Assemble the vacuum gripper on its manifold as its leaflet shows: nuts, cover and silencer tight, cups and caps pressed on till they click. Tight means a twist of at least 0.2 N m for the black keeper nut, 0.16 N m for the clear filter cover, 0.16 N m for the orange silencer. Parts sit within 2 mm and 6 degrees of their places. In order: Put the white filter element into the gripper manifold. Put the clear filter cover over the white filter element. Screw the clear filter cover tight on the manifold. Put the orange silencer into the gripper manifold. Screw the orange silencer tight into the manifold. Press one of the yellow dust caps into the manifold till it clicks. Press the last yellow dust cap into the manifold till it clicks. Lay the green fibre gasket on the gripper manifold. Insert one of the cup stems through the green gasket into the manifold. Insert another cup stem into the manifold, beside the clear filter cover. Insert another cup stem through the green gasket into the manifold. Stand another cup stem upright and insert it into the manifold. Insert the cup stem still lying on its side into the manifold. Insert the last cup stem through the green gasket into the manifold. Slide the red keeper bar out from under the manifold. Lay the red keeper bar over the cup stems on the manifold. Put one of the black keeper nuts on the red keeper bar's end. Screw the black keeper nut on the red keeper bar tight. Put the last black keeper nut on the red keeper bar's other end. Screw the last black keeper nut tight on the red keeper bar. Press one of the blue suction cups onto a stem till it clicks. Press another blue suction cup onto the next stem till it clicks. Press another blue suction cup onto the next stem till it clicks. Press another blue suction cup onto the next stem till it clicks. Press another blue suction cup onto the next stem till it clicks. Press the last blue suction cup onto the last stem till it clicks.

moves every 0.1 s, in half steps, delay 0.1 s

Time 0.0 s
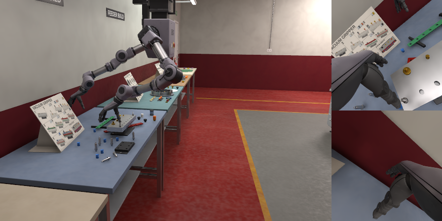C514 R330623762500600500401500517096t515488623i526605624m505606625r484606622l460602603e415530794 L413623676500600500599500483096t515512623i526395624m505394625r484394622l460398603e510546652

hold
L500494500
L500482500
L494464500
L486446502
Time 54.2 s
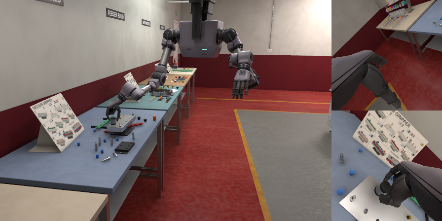C514 R414624690500600501401500489022t515521624i523572625m505543572r489540564l473538558e486567759 L599570626500600500541500591096t515512623i526395624m505394625r484394622l460398603e641563710

R496498498497386500500
R497500497497382500500m500500501
R496498496499382499500m500500501r500500501
R499498496499384499500
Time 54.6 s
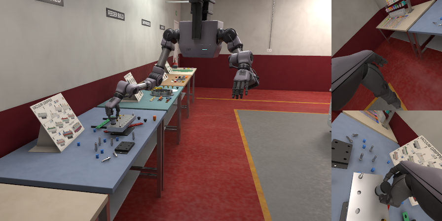C514 R414624690500600501440501420022t515521624i523572625m505543573r489540565l473538559e478569772 L599570626500600500541500591096t515512623i526395624m505394625r484394622l460398603e641563710

R499496496497392497500t500502500i500499500
R499496496497408497500t500504500i500497500
R499496496497444497500
R501498499497500497500t500499500i500497500
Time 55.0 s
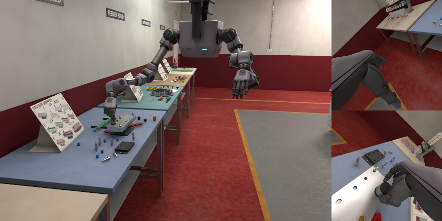C514 R413624689499600501510501400020t515522624i523571625m505543574r489540566l473538559e464562770 L598570626500600500541500591096t515512623i526395624m505394625r484394622l460398603e641563710

R501500501500550497500i500499500
R500502503501588499500t500505499i500497499m500500499r500500499
R501500501500608500500t501513498i499490498m500500497r500500497l500500498
R503500503499616501500t502520495i499483495
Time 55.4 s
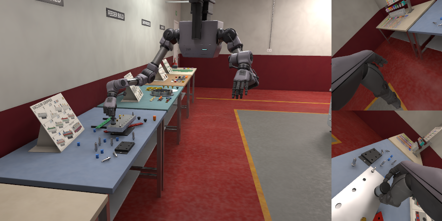C514 R413623689500600501485501401019t515522624i522568625m505543574r489540566l473538559e468565773 L598570626500600500541500591096t515512623i526395624m505394625r484394622l460398603e641563710

R501500501499618501500t502520495i498482494m500500497r500500497l500500497
R501500501501616501500t503519495i498480493m500500497r500500497
R501500501501618501500m500500497l500500498
R501500501501616501500m500500497r500500497l500500498
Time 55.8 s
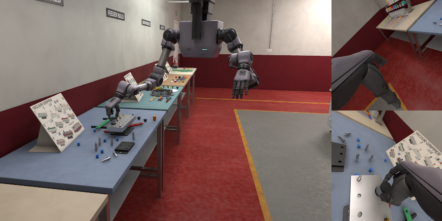C514 R414624690501600500418501443014t513527624i522567625m505543570r489540562l473538556e482570769 L599570626500600500541500591096t515512623i526395624m505394625r484394622l460398603e641563710

R503500503501618501500m500500497r500500497l500500498
R503500503504618502500
R506500503504608502500t503511498i499488497r500500499
R506498503504592502500t500502500i500498500m500500501r500500501l500500501
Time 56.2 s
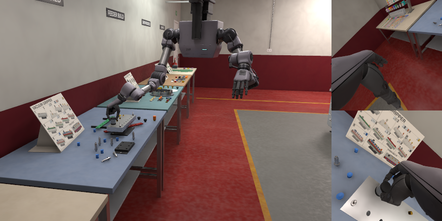C514 R414624690501600499402501520014t514527624i522567625m505544566r489540559l473538554e485564751 L599570626500600500541500591096t515512623i526395624m505394625r484394622l460398603e641564710

R506498503503564500500t500499500i500501500m500500502r500500502
R504500504501534499500
Rt499499499i500500499
hold
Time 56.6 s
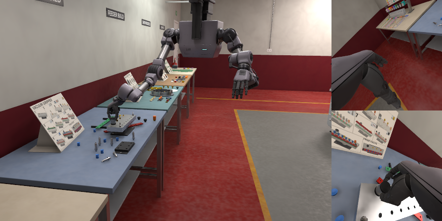C514 R414623689500600499423500564017t514525624i523570625m505543568r489540560l473538555e481552737 L598570626500600500541500591096t515512623i526395624m505394625r484394622l460398603e641563710

Rt499498500i500501500
R500500497501490499500
R499500499500468500500t500499500
R500500500500440500500i500499500
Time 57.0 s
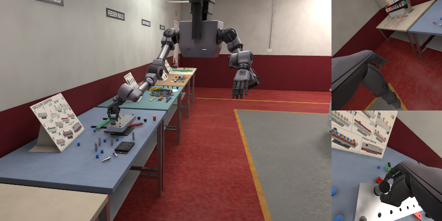C514 R415623690500600500422500562019t513523624i523571625m505543568r489540560l473538555e481552737 L598570626500600500541500591096t515512623i526395624m505394625r484394622l460398603e641563710

R498502504500412500500
R496500501500394500500
R494500500499384501500
R497500497499382501500
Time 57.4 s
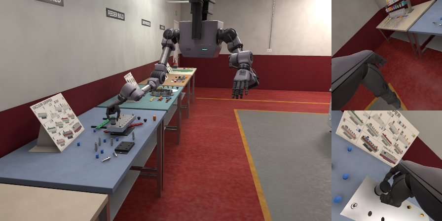C514 R414624690501600501401501512019t513523624i523571625m505543568r489540560l473538555e486565753 L599570626500600500541500591096t515512623i526395624m505394625r484394622l460398603e641563710

R497500497497382500500
R497498497499384499500
R496498498499386499500t501499501m500500501r500500501l500500501
R497498497499384499500t501498501m500500502r500500502l500500502
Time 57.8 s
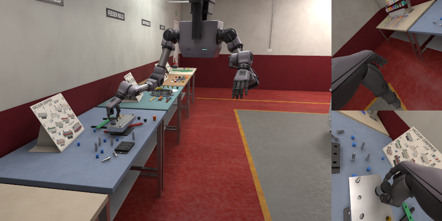C514 R414624690500600501425501434019t513523624i523571625m505543568r489540560l473538555e481570770 L599570626500600500541500591096t515512623i526395624m505394625r484394622l460398603e641563710

R499498496497384497500i500501500m500500504r500500504l500500503
R499496496497392497500t501502500i500498500m500500505r500500505l500500504
R499496496497410497500t501505500i500496500m500500504
R500496497497446497500
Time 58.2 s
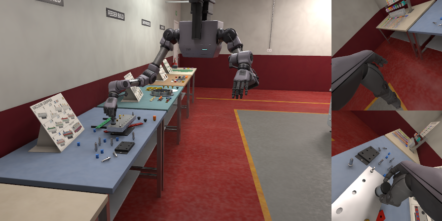C514 R414624689499600501495501400020t514522624i523571625m505543572r489540564l473537558e467564772 L598570626500600500541500591096t515512623i526395624m505394625r484394622l460398603e641563710

R501498499497500497500t501503500i500499500
R500500500500550497500t501509498i500495499m500500499r500500498l500500498
R500502503501588499500t501517495i499487496m500500497r500500497
R501500501500608500500t502521494i498482494l500500497
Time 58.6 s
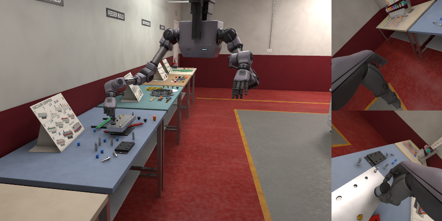C514 R413624689500600500503500400017t515524625i522567625m505543574r489540566l473538560e465563771 L598570626500600500541500591096t515512623i526395624m505394625r484394622l460398603e641563710

R501500501499616501500t503519495m500500497r500500497
R501500501499616501500t504519495i498481494m500500497r500500497l500500498
R501500501500616500500m500500497l500500498
R501500501501620501500t505517496i499483495m500500497r500500497l500500498
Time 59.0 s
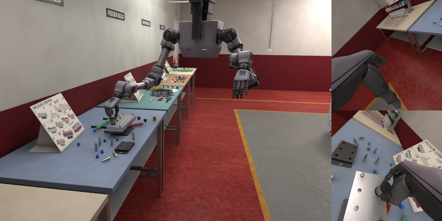C514 R414624690501600500432500427014t513527624i522567625m505543570r489540562l473538556e479570772 L599570626500600500541500591096t515512623i526395624m505394625r484394622l460398603e641563710

R503500500501616501500t505515496i499484495m500500497l500500498
R504500502501616501500t504513497i499486496m500500497r500501497l500501498
R504500502503618500500t504511497i499488496m500500497l500501498
R506500500503610500500t501507498i499492498m500500499r500500499l500500499
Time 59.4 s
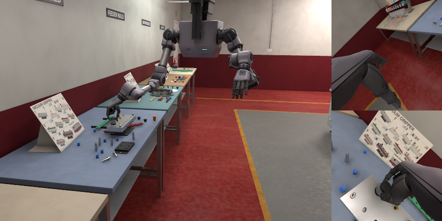C514 R414624690501600499401501490014t514527624i522567625m505544567r489540559l473538554e486567757 L599570626500600500541500591096t515512623i526395624m505394625r484394622l460398603e641563710

R506498500504592502500t500501500i500498500m500500501r500499501l500499501
R504498502503566500500t499500500i500499500m500500502
R504498502503534500500t499499500i500500499
Rt500499500i500500499
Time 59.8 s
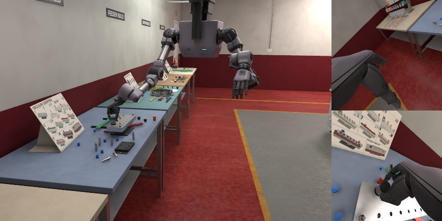C514 R414624689500600499420500561016t514526624i522569626m505543566r489540558l473537554e482553738 L598570626500600500541500591096t515512623i526395624m505394625r484394622l460398603e641564710

Rt500499500
Rt500497500i500502500
R500500500501492499500
R497500500501470499500i500502501
